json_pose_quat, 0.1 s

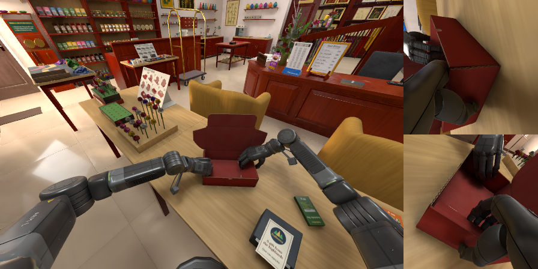R 512 -223 845, 0 10 -99, 2 99 10, 44, tips 15 22 124, 21 80 125, 4 82 125, -13 78 122, -28 80 109. L 509 5 828, 63 -6 -77, 15 99 4, 4, tips 13 -37 124, 20 -56 125, 4 -55 123, -12 -53 121, -27 -55 109. Base. Head 2 38. Camera 96 2 1399, 77 2 -64, 3 -100 0
{"right": {"position": [0.512, -0.223, 0.845], "rotation": [0.000, 0.008, 0.999, 0.050], "gripper": 0.044, "thumb": [0.015, 0.022, 0.124], "index": [0.021, 0.080, 0.125], "middle": [0.004, 0.082, 0.125], "ring": [-0.013, 0.078, 0.122], "little": [-0.028, 0.080, 0.109]}, "left": {"position": [0.509, 0.005, 0.828], "rotation": [0.336, 0.078, 0.939, -0.006], "gripper": 0.004, "thumb": [0.013, -0.037, 0.124], "index": [0.020, -0.056, 0.125], "middle": [0.004, -0.055, 0.123], "ring": [-0.012, -0.053, 0.121], "little": [-0.027, -0.055, 0.109]}, "base": [0.000, 0.000, 0.000], "head": [0.030, 0.658]}

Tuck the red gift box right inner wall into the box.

{"right": {"position": [0.512, -0.225, 0.839], "rotation": [0.002, 0.007, 1.000, 0.011], "gripper": 0.037, "thumb": [0.015, 0.026, 0.124], "index": [0.021, 0.076, 0.125], "middle": [0.004, 0.079, 0.125], "ring": [-0.013, 0.077, 0.122], "little": [-0.028, 0.077, 0.109]}, "left": {"position": [0.508, 0.006, 0.825], "rotation": [0.334, 0.078, 0.939, -0.006], "gripper": 0.000, "thumb": [0.015, -0.065, 0.111], "index": [0.020, -0.040, 0.117], "middle": [0.005, -0.051, 0.121], "ring": [-0.011, -0.047, 0.118], "little": [-0.027, -0.056, 0.109]}}
